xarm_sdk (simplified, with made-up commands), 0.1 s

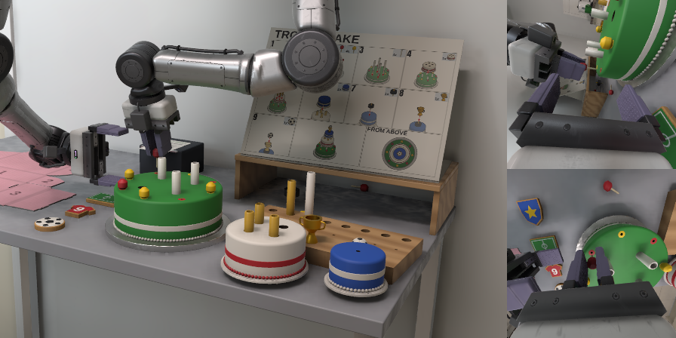R 102 23 140, 14 -22 -96, -65 -76 8, 17. L 148 96 110, -64 -77 0, 0 0 -100, 94. Base. Camera -1219 235 465, 92 -29 -26, -29 -96 4
right.set_servo_cartesian([101.9, 23.2, 139.7, 175.2, -14.7, -39.1])
right.set_gripper_position(152)
left.set_servo_cartesian([148.5, 96.4, 110.0, -90.0, 0.0, 140.1])
left.set_gripper_position(850)
base.move(0.0, 0.0, 0.0)

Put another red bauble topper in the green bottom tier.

right.set_servo_cartesian([103.2, 22.4, 135.7, 174.9, -14.3, -39.0])
right.set_gripper_position(136)
left.set_servo_cartesian([148.2, 96.4, 110.0, -90.0, 0.0, 140.1])
base.move(-0.1, -0.1, 0.0)
